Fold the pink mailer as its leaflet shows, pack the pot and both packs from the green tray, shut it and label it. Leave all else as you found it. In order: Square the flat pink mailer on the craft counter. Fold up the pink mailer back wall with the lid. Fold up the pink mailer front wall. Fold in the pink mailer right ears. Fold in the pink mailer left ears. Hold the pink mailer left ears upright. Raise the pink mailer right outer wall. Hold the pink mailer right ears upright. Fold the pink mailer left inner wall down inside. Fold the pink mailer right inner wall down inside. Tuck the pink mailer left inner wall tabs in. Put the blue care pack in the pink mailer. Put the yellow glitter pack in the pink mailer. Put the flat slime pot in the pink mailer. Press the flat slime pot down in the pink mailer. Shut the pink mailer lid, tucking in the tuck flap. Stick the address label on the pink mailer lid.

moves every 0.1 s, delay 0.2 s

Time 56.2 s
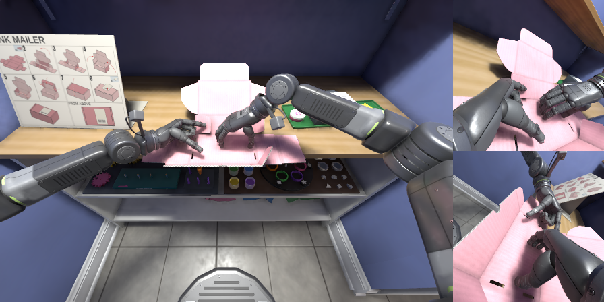C549 R502602342499600501400499508078t515500624i521593625m505594625r488595622l472596607e588560296 L471594343591542499499500400070t515511623i516395624m506456574r490460566l479461560e370573265 E500540

L454501490500500510500i499500500
L461503479500501514500
L470506472500501515500
L479509471500500513500
L493512473
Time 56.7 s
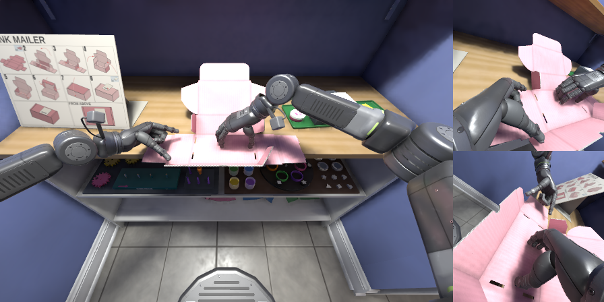C549 R502602342499600501400499508079t515500624i521593625m505594625r488595622l472596607e588560296 L449595334581559499499500400070t515511623i515395624m506456574r490460566l479461560e361564249 E500540

L506513477500500503500
L520510485
L527505495e504505514
L520500510500501499500
L506496523
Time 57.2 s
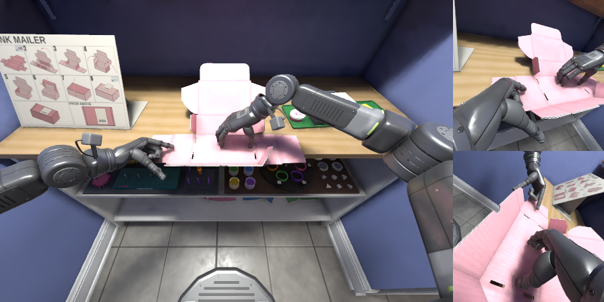C549 R503602343499600501400499508079t515500624i521593625m504594625r488595622l472596607e588560296 L452601325577564499499500400070t515511623i515395624m506456574r490460566l479461560e360563245 E500540

L497495529500500499500
L497494530500500498500
L505490532500500496500
L514486532500500494500
L523485525500499493500
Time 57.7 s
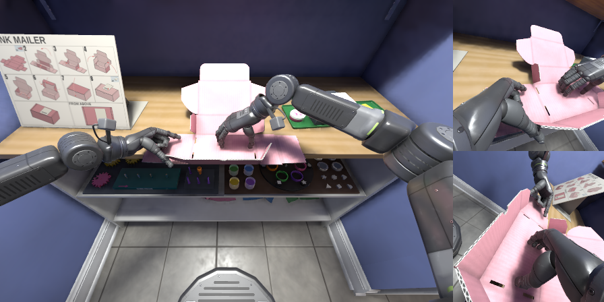C549 R503602343499600501400499508079t515500624i521593625m505594625r488595622l472596607e588560296 L454598338579561499498500400071t515512623i515395624m506456574r490460566l479461560e364566255 E500540

L528488515500499491500
L532494505500500490500t502499500e510506516
L532500498500500490500t503500500e509508513
L529505490500499491500t503502499
L525508485500499491500t503503499
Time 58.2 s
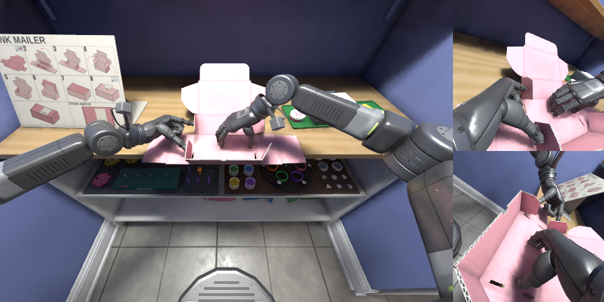C549 R503602342499600501400499508079t515500624i521593625m505594625r488595622l472596607e588560296 L468594345588548499498500400071t513512622i514395624m506456574r490460566l479461560e370570266 E500540

L518506480500500492500i501501500
L513505479500500494500t501503499
L506502486i501501500
L501499497
L489493514500500504500i500499500
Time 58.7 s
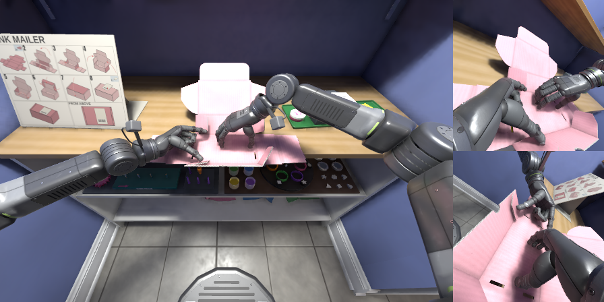C549 R502602342499600501400499508079t515500624i521593625m505594625r488595622l472596607e588560296 L476596337593537499499500400073t517514621i516396624m506456574r490460566l479461560e371577263 E500540

L476489526500500508500t499501500
L459491521500500508500t498500500
L452496507500500505500t499492503i499501500
L462497499500500500500t499492503
L480494499500500496500t500492503i499506501
